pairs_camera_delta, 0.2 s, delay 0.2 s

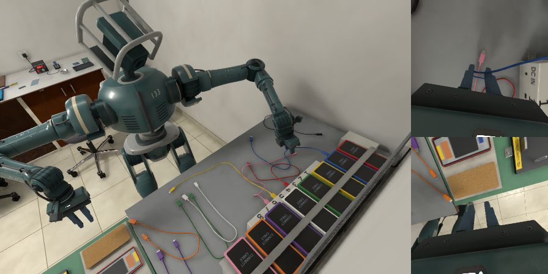R -417 292 715, 21 81 55, -82 45 -35, 23. L 391 57 956, 42 58 70, 37 59 -72, 24. Base. Camera 766, -10 -74 -66

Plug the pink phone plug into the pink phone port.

R: position x=+0 y=+0 z=+0 | L: position x=-46 y=+11 z=-17 rotation rx=+0.0 ry=+0.0 rz=+0.1 | base forward=+0 left=+0 turn_left=+0.0
